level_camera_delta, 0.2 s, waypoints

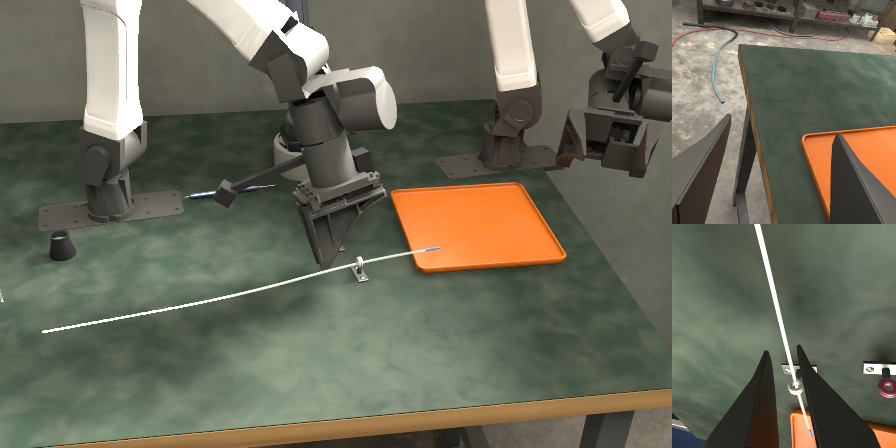R -13 607 865, 28 94 -20, -27 28 92, 20. L 370 525 982, -21 32 -92, -98 -5 20, 75. Camera 642, 0 54 84, 100 -1 0

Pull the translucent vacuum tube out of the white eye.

R506511498500501500500 L500500500
